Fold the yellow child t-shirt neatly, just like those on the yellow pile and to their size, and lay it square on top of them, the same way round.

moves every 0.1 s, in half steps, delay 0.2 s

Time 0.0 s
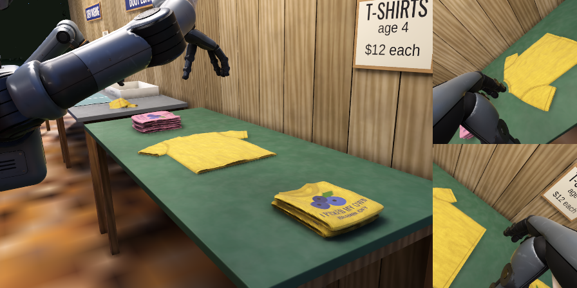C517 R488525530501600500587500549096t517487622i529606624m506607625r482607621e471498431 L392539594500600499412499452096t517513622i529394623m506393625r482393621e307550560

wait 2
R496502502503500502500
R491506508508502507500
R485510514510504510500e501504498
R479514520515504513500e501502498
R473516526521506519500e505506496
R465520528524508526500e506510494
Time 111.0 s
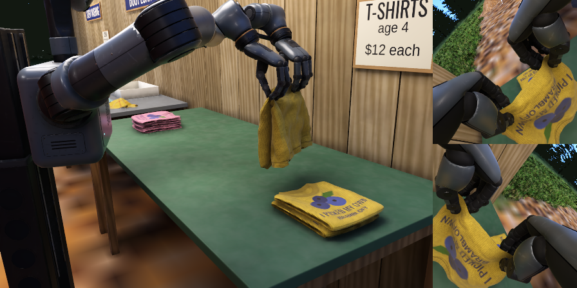C517 R534536490500600500593500463002t513542621i525559624m506562625r487555621e480495412 L552537513500600500441500580002t519460622i525441625m506442625r487447621e463504578

R498500503i499485494 L498500503 B500500497
R500500504m500489496r500499500 L500500504 B500500495
R500498504i499485494 L499500506 B500500493
R500498507501498498500 L499500509500498500500 B500500491
R498498511t507522490 L497498512 B500500490
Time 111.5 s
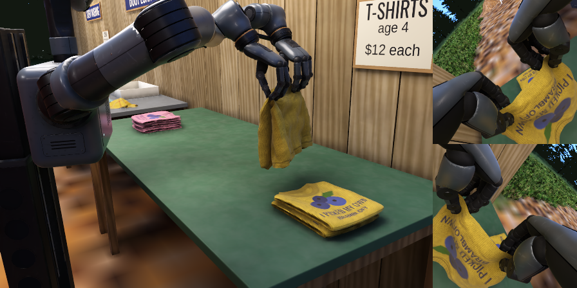C517 R534536490500600500593500462002t513541621i524558624m506562625r487555621e479495412 L552538512500600500441500581002t519460622i525441625m506442625r487447621e464504578

R499500513500496500500 L497498517500496500500 B500500489
R501500519r500499500 L497500521 B500500488
R500500523500496500500 L497500526500496500500 B500500487
R499498525500494500500 L496500528500496500500 B500500486
R499498525500494500500 L495498529500494500500 B500500485
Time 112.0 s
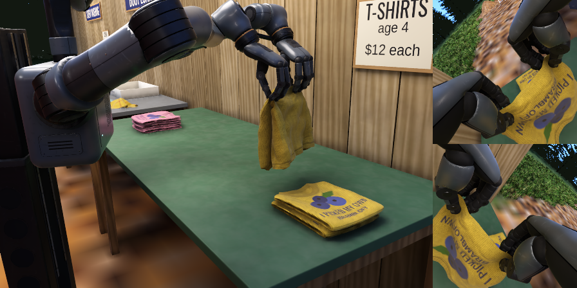C517 R534536488500600500592500461002t513541621i524558624m506562625r487554621e478495411 L552538510500600500442500582002t519460622i525441625m506442625r487447621e466505578

R500500528500494500500 L494498531500494500500e487496523 B500500483
R499500530500494500500 L494500534500494500500e484492523 B500500482
R500500532500494500500 L495500536500494500500 B500500481
R501498535501494498500 L495498541500494500500 B500500480
R501500538501492498500e508494526 L494498543500494500500 B500500479
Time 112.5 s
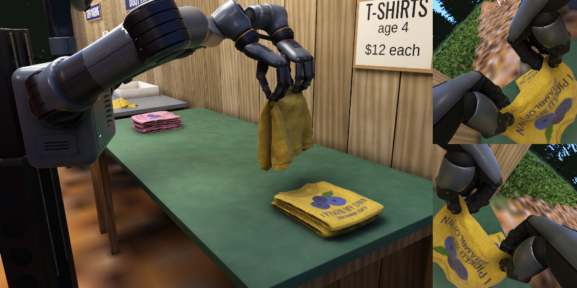C517 R533536486500600500592500461002t513541621i524558624m506562625r487554621e475495411 L552538509500600500443500582002t519460622i525441625m506442625r487447621e467504580

R500500539500492500500 L495500545500492500500 B500500479
R499500541500492500500 L494500547500492500500 B500500478
R500498544500492500500 L493500549499492502500 B500500477
R500498544500492500500 L494498550501492503500 B500500476
R500500544500490500500 L494500550502492501500 B500500476
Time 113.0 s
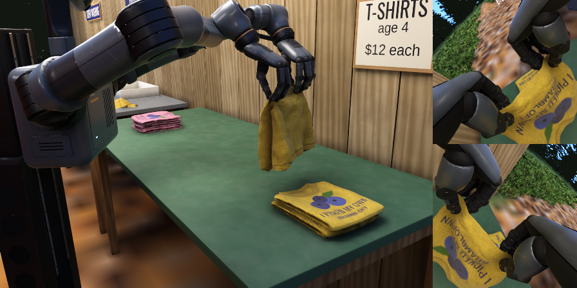C517 R534536485500600500592500460002t513541621i524558624m506562625r487554621e472495411 L552538508501600500444501583002t519460622i525441625m506442625r487447621e469504582

R501500547500490500500 L492500553500490500500e473494535 B500500476
R500500548503490499500 L491500555500490500500 B500500476
R499500550503490499500 L493498556500490500500 B500500476
R500500548500490500500 L493500556500490500500 B500500475
R502498548500492500500e508494537 L494498554500492500500 B500500475
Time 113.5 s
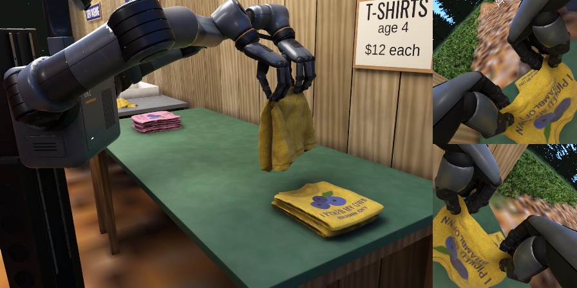C517 R533536485500600500592500460002t513541621i524558624m506562625r487554621e468495412 L552538507500600500444500583002t519460622i525441625m506442625r487447621e471504584

R501498549500492500500 L493500556502492501500 B500500475
R499500550500490500500 L493500556502490501500 B500500475
R499500550500490500500 L492498558500490500500 B500500476
R501500549501490498500 L493498556500490500500 B500500476
R501500549501490498500 L493500556500490500500e469494530 B500500477
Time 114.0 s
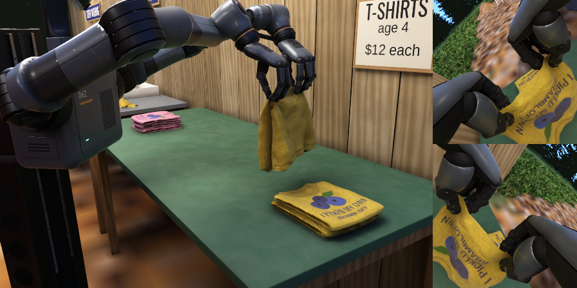C517 R533536485500600500591500460002t513541621i524558624m506562625r487554621e464495415 L552538507500600500444500583002t519460622i525441625m506442625r487447621e473504585

R500498548500490500500 L493500556500490500500e467492529 B500500477
R501498547500490500500 L492500553500492500500 B500500478
R501498547500490500500 L492500551500492500500 B500500478
R500500544501492498500 L493500549502492501500 B500500479
R500500544501492498500e505496531 L494500550502492501500 B500500480
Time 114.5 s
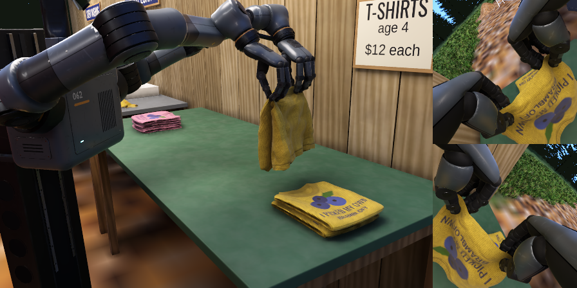C517 R534536485500600500592500460002t513541621i524558624m506562625r487554621e460495418 L552538508500600500444500583002t519460622i525441625m506442625r487447621e473503586

R501500542500492500500e502494529 L494500547500492500500 B500500481
R499498541500492500500 L494498547500492500500 B500500482
R499500538500492500500 L493498544500492500500 B500500483
R500500537500492500500 L495500541500492500500 B500500484
R502498533500494500500 L496500539500494500500 B500500485
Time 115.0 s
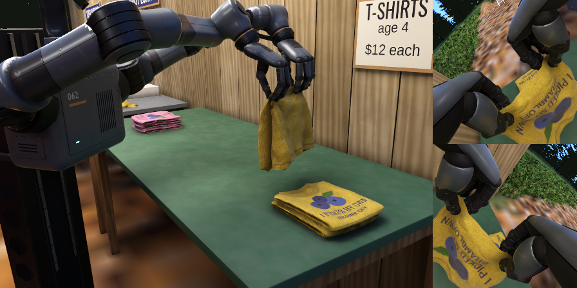C517 R533536486500600500592500461002t513541621i524558624m506562625r487554621e457495421 L552538509500600500443500582002t519460622i525441625m506442625r487447621e472503587

R500498532501494498500 L495498536500494500500 B500500487
R499500530501494498500 L494498534500494500500 B500500488
R500500528500494500500 L496500530500494500500 B500500489
R499498525500494500500 L496500528502496501500 B500500491
R500500521 L496500523502496501500 B500500493
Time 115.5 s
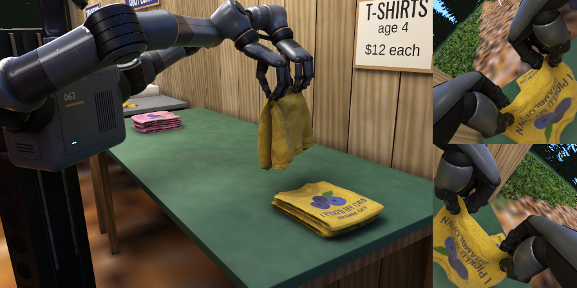C517 R534536488500600500592500461002t513541621i524558624m506562625r487554621e454496423 L552537510500600500442500582002t519460622i525441625m506442625r487447621e471503587

R499500518500496500500 L497500521500496500500 B500500494
R500500516 L496500519 B500500495
R500498512500498500500 L496498514500498500500 B500500496
R499498509 L498498511
R498500503 L498500503
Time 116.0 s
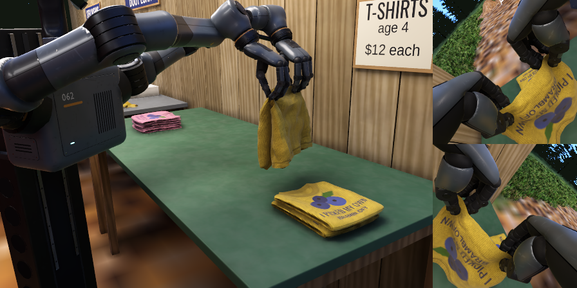C517 R534536489500600500593500462002t513541621i524558624m506562625r487554621e453496426 L551538512500600500441500581002t519460622i525441625m506442625r487447621e470503588

R495500501 L496500502 B502500500
R491500504 L493500505 B504500500
R489500507 L490500506 B506500501
R486500508 L486500508 B508500501
R483498509 L481500510 B510500501
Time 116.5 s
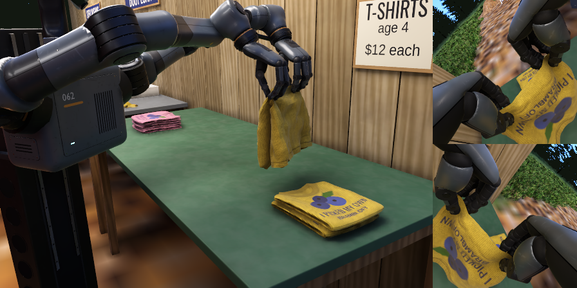C517 R533536490500600500593500463002t513541621i524558624m506562625r487554621e454496426 L551538513500600500441500581002t519460622i525441625m506442625r487447621e469503588

R479500509e494490494 L479500509 B512500500
R476500509 L476500509 B513500500
R473500510 L473500510 B514500500
R472498512 L472500512 B515500500
R471498513 L471500513 B516500500
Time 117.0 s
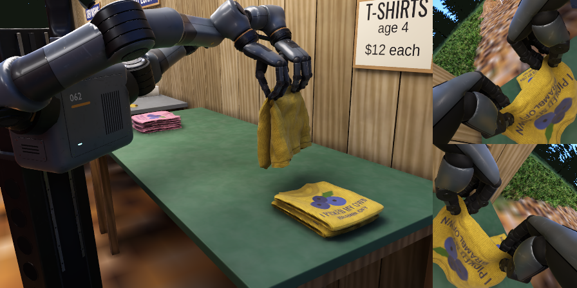C517 R533536490500600500593500463002t513541621i524558624m506562625r487554621e458495423 L551538513500600500441500581002t519460622i525441625m506442625r487447621e469502589

R471500513 L471500513 B516500500
R471500511 L471500513 B516500500
R471498511 L471498513 B515500500
R471498513 L472498512 B515500500
R474500513 L473500510 B514500500
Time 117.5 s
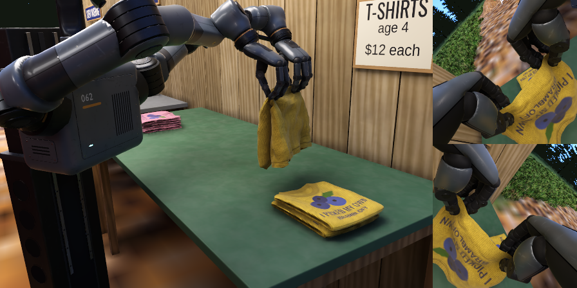C517 R533536490500600500593500463002t513541621i524558624m506562625r487554621e465494418 L551538513500600500441500581002t519460622i525441625m506442625r487447621e469502589

R476500509 L476500509 B513500500
R479500509e496490500 L481500510 B511500500
R482498508 L482498508 B510500500
R484498507 L484500507 B508500500
R488498505 L488500505 B506500500
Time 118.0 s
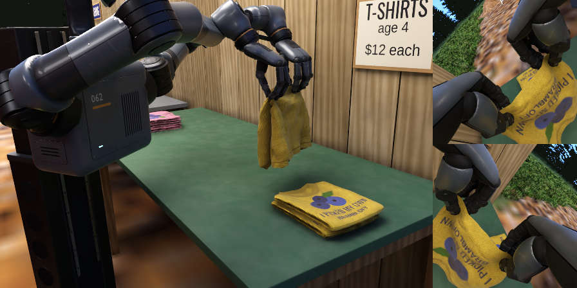C517 R533536490500600500593500463002t513541621i524558624m506562625r487554621e471492415 L552538513500600500441500581002t519460622i525441625m506442625r487447621e468502588

R494500503 L494500503
L496498502 B502500500
hold
hold
hold
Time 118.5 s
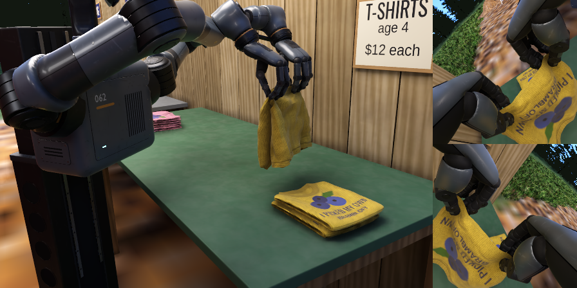C517 R534536490500600500593500463002t513541621i524558624m506562625r487554621e473491414 L551537513500600500441500581002t519460622i525441625m506442625r487447621e468502587

hold
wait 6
R498502499500502500500 L499502497500502500500
R498506496500504500500 L499506495500504500500
R494510494500506500500 L501510491500506500500
R493512492500508500500 L500512488500508500500
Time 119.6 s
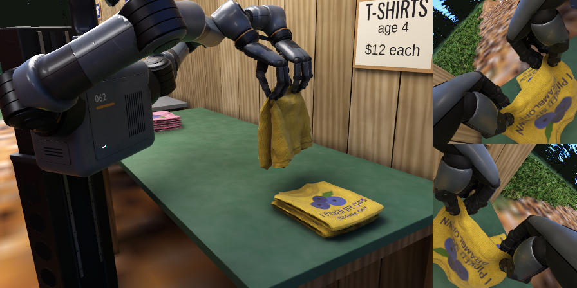C517 R534536490500600500592500462002t512541621i524558624m506562625r487554621e473491414 L551538513500600500442500581002t519460622i525441625m506442625r487447621e468502587

R492516491500508500500 L499514486500508500500
R492518491500510500500 L500518484500510500500
R492518491500510500500 L499520481500512500500
R489520491500510500500 L499520481500512500500
R490518490500512500500 L500518484500510500500
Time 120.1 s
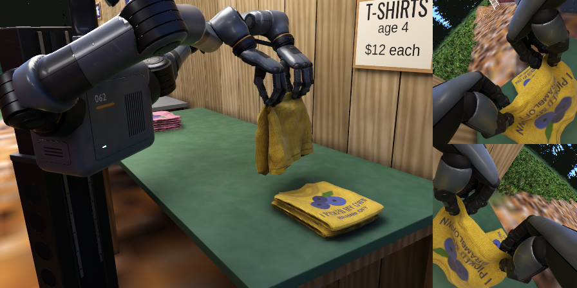C517 R532540488500600500589500455002t512541621i524558624m506562625r487554621e474492413 L551542509500600500448500586002t519460622i525441625m506442625r487447621e471502587

R490518490500512500500 L500518484500510500500
R492520491499510502500 L499518481500512500500
R492520491499510502500 L499518481500512500500
R492518491500512500500 L499520481500510500500
R492518491500512500500 L498520483500510500500
